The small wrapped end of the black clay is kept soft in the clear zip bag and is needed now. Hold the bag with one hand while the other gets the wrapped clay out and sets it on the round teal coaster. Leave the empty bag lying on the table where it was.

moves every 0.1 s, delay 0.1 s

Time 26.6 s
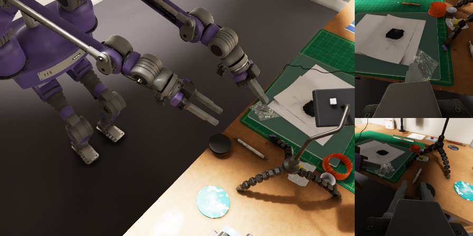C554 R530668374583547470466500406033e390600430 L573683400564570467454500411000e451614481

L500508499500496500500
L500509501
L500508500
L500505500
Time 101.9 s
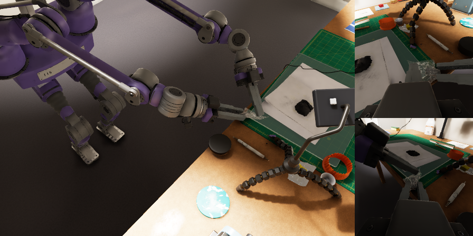C554 R553685390592539510511500401016e406628423 L567686389529557423407500464000e460624485

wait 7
L503503500
L502500501501500500506
L501494503
R500499499 L500488507501501500509
R502496500500501500500 L499485512500503500500
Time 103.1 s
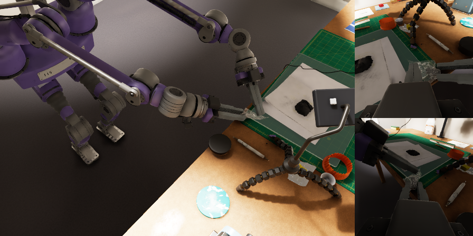C554 R553686389591539510511500401016e405628423 L567685390529557423407500464002e460623485

R504495501 L499486517500505500506
R509496502500503500500 L499490521500505500500
R513497501500505500500 L498495520500505500500
R515498502500506500500 L498498516500504500500
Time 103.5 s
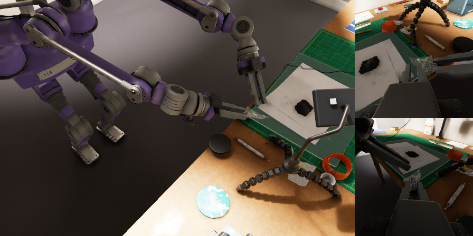C554 R555684390592539508509500400016e406629424 L567679396525557422405500470014e460619489

R516500502500507500500 L499500510
R514501501500506499500 L499500505500501500500
R510503501500505499500 L500500501500501500503
R506503500500503500500 L500500500
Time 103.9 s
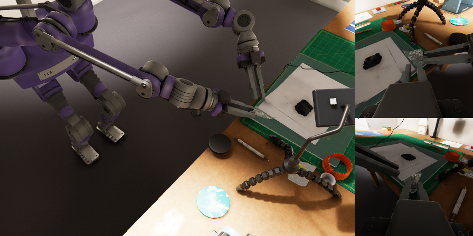C554 R561684390592539500500500400016e409634426 L566679401522557421404500474014e460617491

R503503500500501500510
R501502500500501500504
R500501500500501500511
hold
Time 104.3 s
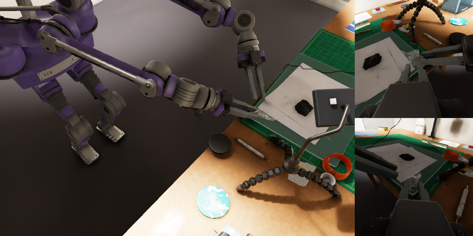C554 R563685390592539497497500400026e410637427 L566679401521557421403500474017e460617491

hold
R497499500
R494499500
R489498500
